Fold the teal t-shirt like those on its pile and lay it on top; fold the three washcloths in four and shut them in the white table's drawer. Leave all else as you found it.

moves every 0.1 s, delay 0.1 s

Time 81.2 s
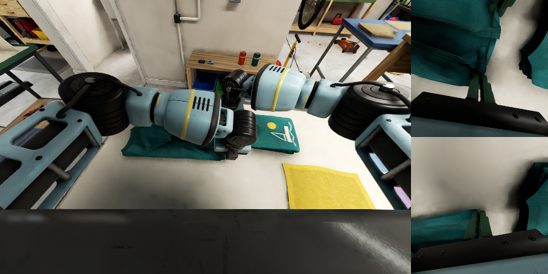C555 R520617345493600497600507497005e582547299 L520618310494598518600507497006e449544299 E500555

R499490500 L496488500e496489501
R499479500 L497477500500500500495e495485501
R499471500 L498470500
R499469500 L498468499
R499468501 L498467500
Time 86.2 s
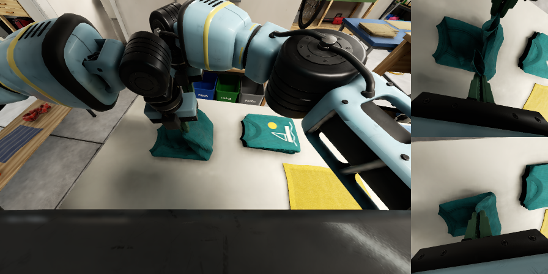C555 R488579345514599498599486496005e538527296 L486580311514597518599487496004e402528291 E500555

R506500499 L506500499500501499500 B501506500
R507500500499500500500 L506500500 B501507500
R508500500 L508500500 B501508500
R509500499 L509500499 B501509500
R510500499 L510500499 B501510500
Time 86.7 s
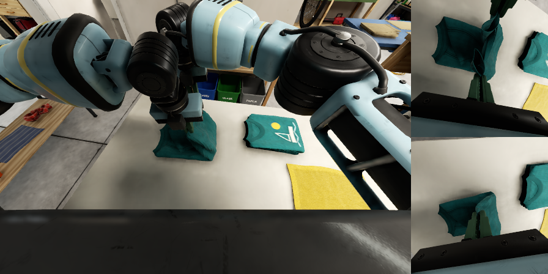C555 R492579345514599497599486496005e543527297 L490580310515597518599486495004e405528292 E500555

R511500499 L511500499 B501511500
R512500499 L512500498 B501512500
R512500498 L512500498 B501512500
R513500498 L513500498 B501513500
R515500499 L514500499e515496504 B502514500
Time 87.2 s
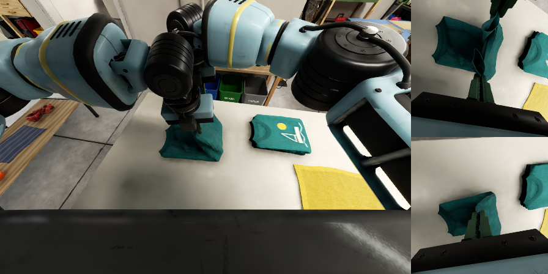C555 R498579344514599498599486496005e551526299 L496580310515597518599486495004e411528294 E500555

R515500499 L515500499 B502515501
R515500498 L515500499 B502516501
R515500498 L515500498 B502516500
R516500498e517496500 L516500498 B502516500
R517500498e518495499 L517500498 B501516500
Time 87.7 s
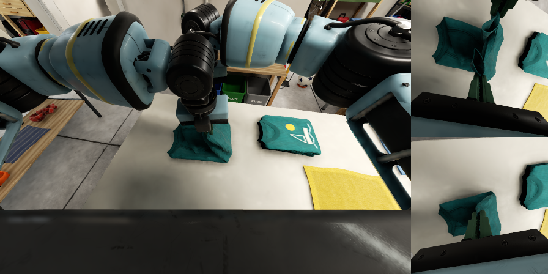C555 R506579344514599498599486496005e561525300 L505580309515597518599486495004e419527297 E500555

R517500498 L517500498 B501516500
R516500498 L516500498 B502517500
R516500499 L516499498 B502517500
R516500499 L516500499 B502516500
R516499498 L516500498 B502516500
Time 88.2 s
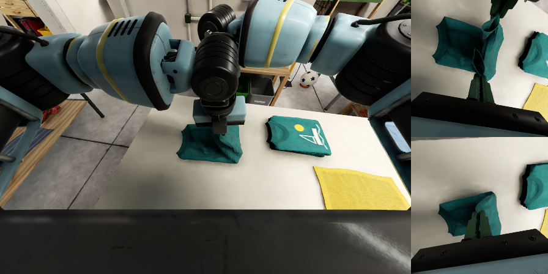C555 R516580343514599498599486496005e571524299 L514580308515597518599486495004e428527298 E500555

R517499498 L517500498 B502516500
R516500498 L516500498 B502516500
R515501498 L515500498 B502515501
R514500499 L514500499 B501515501
R514500499 L514500499e515495499 B501514500
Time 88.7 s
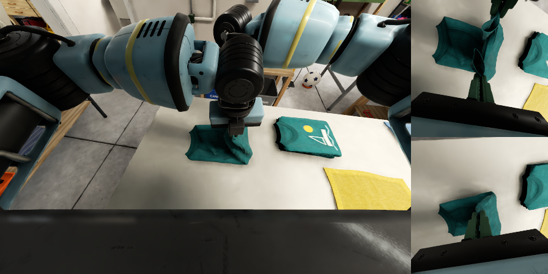C555 R524580342514599498599486496005e580523298 L523580307515597518599486495004e437527299 E500555

R513500498 L513499498e514495499 B501513500
R513500498 L512499499 B502512500
R512501499 L512501498500500500500 B502512500
R510499500 L511499499 B501511500
R509500498 L509500499 B501509500
